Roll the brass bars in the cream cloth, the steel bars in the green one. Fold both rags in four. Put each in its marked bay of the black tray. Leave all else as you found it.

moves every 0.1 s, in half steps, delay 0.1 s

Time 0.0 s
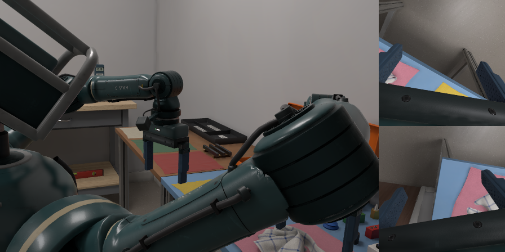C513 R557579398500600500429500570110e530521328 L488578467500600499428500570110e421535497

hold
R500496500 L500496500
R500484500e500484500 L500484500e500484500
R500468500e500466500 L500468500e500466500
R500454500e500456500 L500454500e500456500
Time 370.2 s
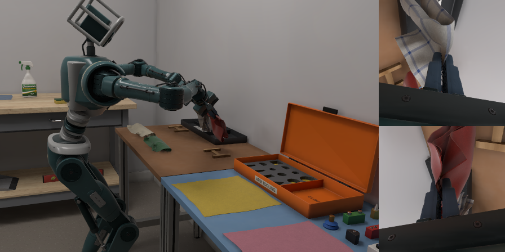C513 R535586686553569549436571470004e486548586 L525586735574568502565428524004e430539783

L551498521500498498500
L551498521501498496500
L551498523
L551498523502500498500e520500475
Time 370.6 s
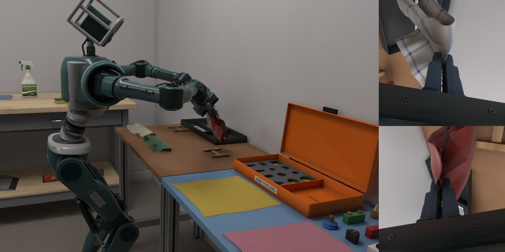C513 R535586686553569549436571470004e486548586 L536586740575567503564427523004e434541778

L549500520500500498500e521498473
L547502520501500496500
L543502519
L538504516503500496500
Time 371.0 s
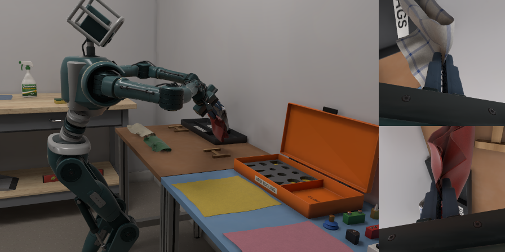C513 R535586686553569549436571470004e486548586 L547586745576565504563426523004e439542772

L534508514
L531510511501498496500
L529510511501498494500
L527512510503500494500
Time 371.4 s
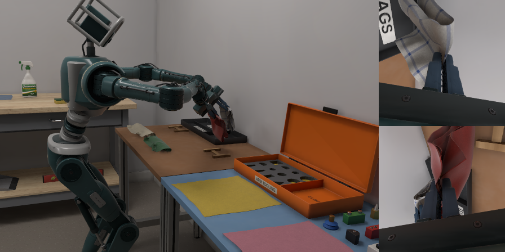C513 R535586686553569549436571470004e486548586 L555588748577563505561424522004e442545767

L524510512503500496500
L521514509503500496500
L517516507
L513516506500500498500
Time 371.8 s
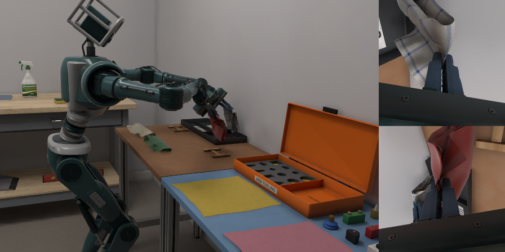C513 R535586686553569549436571470004e486548586 L560591750579561506558421520004e444548762

L508518503
L504520501
L502520500
L500522500
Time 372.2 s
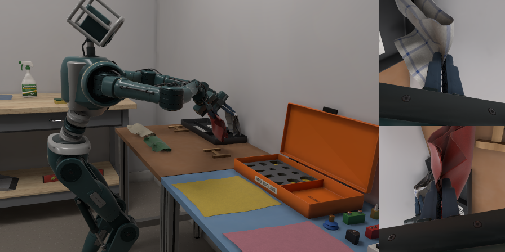C513 R535586686553569549436571470004e486548586 L562595751580560506558421521004e445551760

L500522500
L496518499
L492514497
L488512496
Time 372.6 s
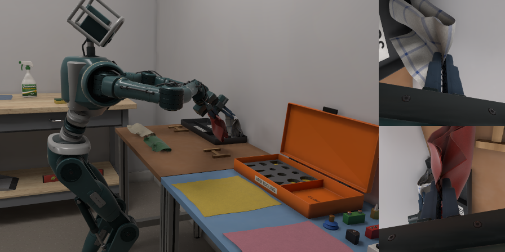C513 R535586686553569549436571470004e486548586 L561599751580560506558421521004e445553760

L483512493
L481510493e491494521
L479508491e493492519
L479506491
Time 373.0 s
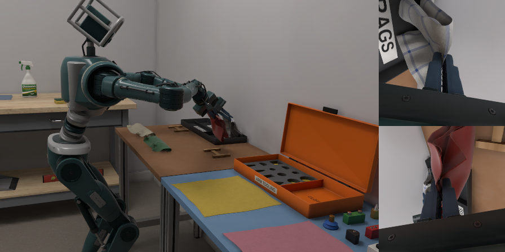C513 R535586686553569549436571470004e486548586 L557602749580560506558421521004e443552765

L481508493
L481512493
L481514493500500502500
L481514493497500504500
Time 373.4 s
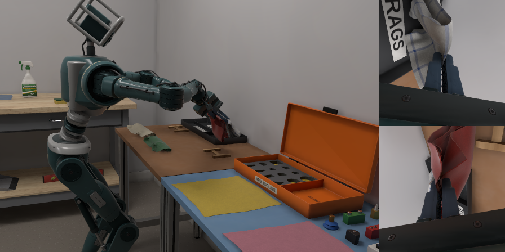C513 R535586686553569549436571470004e486548586 L553604747580560506558421521004e441553768

L481514493497500504500
L481514491499500504500
L483514491
L490508496
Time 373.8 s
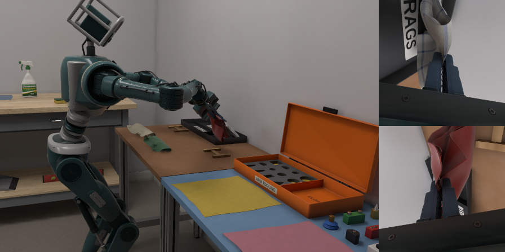C513 R535586686553569549436571470004e486548586 L549607745578562506560423522004e439554770

L496502499
hold
hold
hold
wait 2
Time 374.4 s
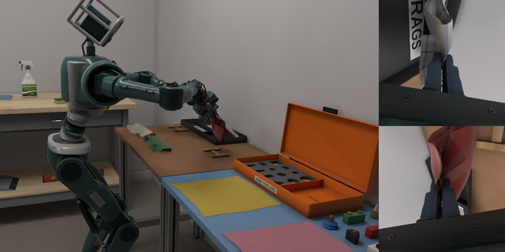C513 R535586686553569549436571470004e486548586 L548608745578562506560423522004e439554771

L500500498
hold
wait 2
L494486497498500502500
L490472496497500504500
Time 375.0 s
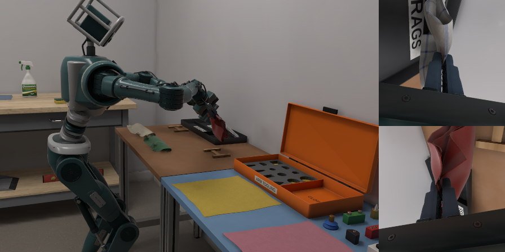C513 R535586686553569549436571470004e486548586 L548607745578562506560423522004e439554771

L490464496
L490468496499500504500
L488468496499502504500
L487472496497502504500
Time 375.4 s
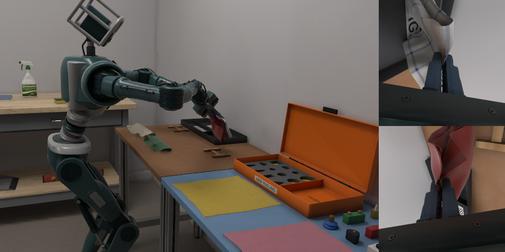C513 R535586686553569549436571470004e486548586 L546600744576564505562425522004e438549774

L483472495497500504500e492474513
L479476493499500504500
L474476488499500504500
L472480487497500506500
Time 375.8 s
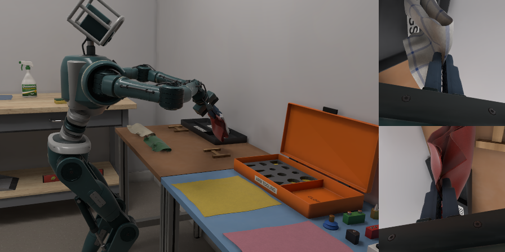C513 R535586686553569549436571470004e486548586 L541594742575566504564427523004e436544777

L469482489497500506500
L468486487497500506500
L468492487
L466496486499500504500
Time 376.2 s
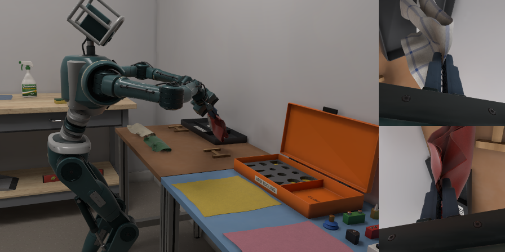C513 R535586686553569549436571470004e486548586 L534590739572569502566429525004e433542780

L466498486499500504500
L466500484499500504500
L464502484497500504500
L464504486497500504500e488492512
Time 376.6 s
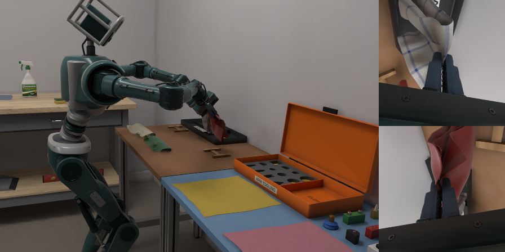C513 R535586686553569549436571470004e486548586 L526590736571571502568431525004e431541783

L468506487499500504500
L472508487499500504500
L477512490499500504500
L483518493499500504500
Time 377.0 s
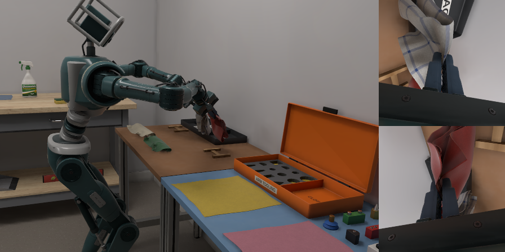C513 R535586686553569549436571470004e486548586 L519591733569572501570433526004e429541784

L487522494497500504500
L490524496497500504500
L498522500499500504500
L504516501499500504500
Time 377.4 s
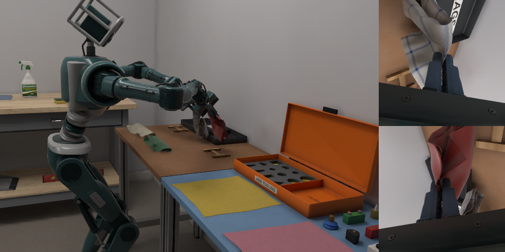C513 R535586686553569549436571470004e486548586 L517596732567574500571435527004e429543784

L512512504497500504500
L517510507497500504500
L523508510497500504500
L527504510499500504500
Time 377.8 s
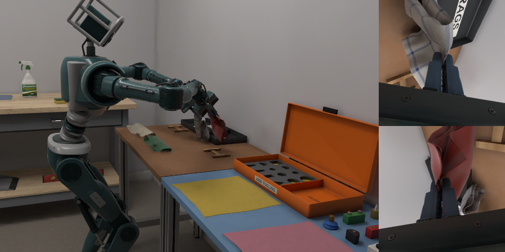C513 R535586686553569549436571470004e486548586 L519598733565576500573437527004e430544783

L527504510499500504500
L527504510497500504500
L524506512497500504500
L525506510499500504500
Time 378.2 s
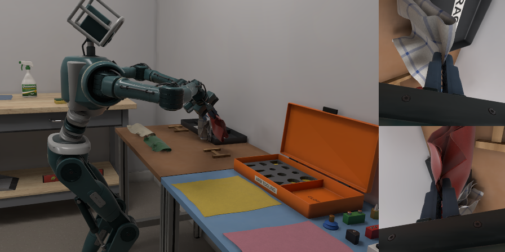C513 R535586686553569549436571470004e486548586 L526600736563578498575440528004e433545780

L525508510499500504500
L525510510497500504500e515496484
Re500502500 L523510510497500506500e513500484
L523508510499500506500
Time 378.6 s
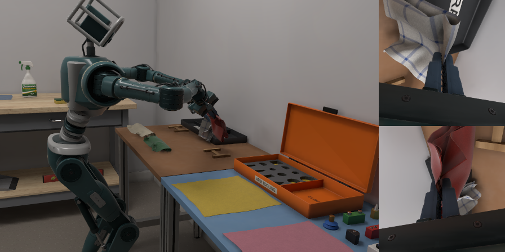C513 R535586686553569549436571470004e486549586 L531602738560580497577443529004e436545777

L521510507499500504500
L521512509497500504500
L521512509497500504500
L521512509499500504500
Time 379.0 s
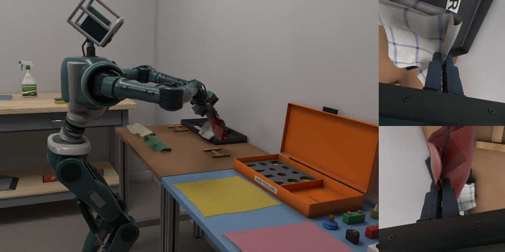C513 R535586686553569549436571470004e486549586 L536604740558582496579446529004e438547774

L519512507
L519514507498500502500
L519514507498500502500
L517514507500500502500
